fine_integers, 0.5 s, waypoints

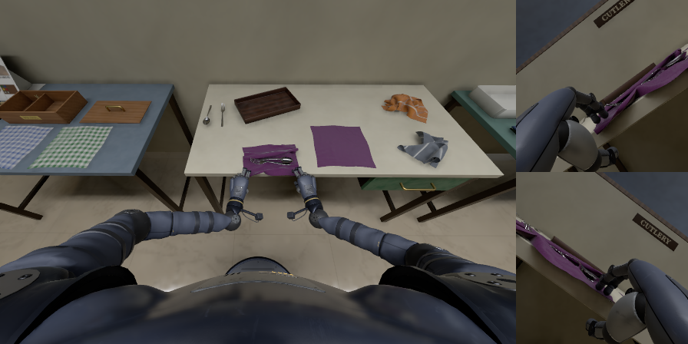R 534 -177 829, 75 14 -64, 63 12 77, 44, tips 15 18 124, 24 76 125, 6 77 125, -10 40 66, -21 39 59. L 526 51 834, 76 -12 -64, -63 10 -77, 44, tips 15 -17 124, 24 -76 125, 6 -76 125, -10 -40 66, -22 -39 60. Base. Head 0 57. Camera 120 0 1523, 54 0 -84, 0 -100 0
53414,-17692,82921,15536,18811,8786,4378,1505,1757,12421,2373,7617,12525,639,7655,12506,-970,4009,6592,-2143,3924,5918,52618,5112,83399,-15810,18507,-8671,4390,1506,-1713,12440,2355,-7593,12517,608,-7612,12512,-992,-4003,6582,-2170,-3889,5987,0,0,0,-4,10006

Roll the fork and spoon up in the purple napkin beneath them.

52382,-17741,82900,15543,18820,8770,4357,1522,1792,12417,2369,7605,12522,632,7590,12499,-978,4012,6586,-2123,3925,5922,52591,5096,83387,-15810,18511,-8672,4368,1520,-1774,12425,2351,-7567,12514,605,-7617,12509,-993,-3997,6563,-2149,-3893,5952,3,0,-6,-1,10004
